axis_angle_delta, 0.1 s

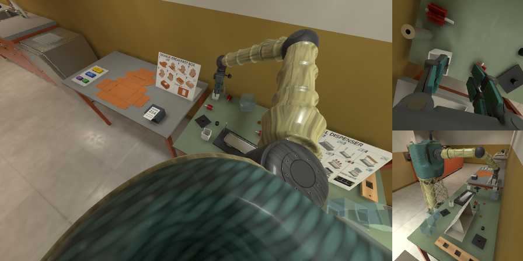R 736 -693 899, -2 0 -100, -55 83 1, 52. Base. Head -34 57. Camera 108 -41 1635, 45 -30 -84, -56 -83 0

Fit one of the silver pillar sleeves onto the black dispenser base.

position: 2.3 -5.8 0.9; rotation: -0.09 -0.16 0.98 2.3
base: 0.0 0.0 0.0
head: 0.1 0.0
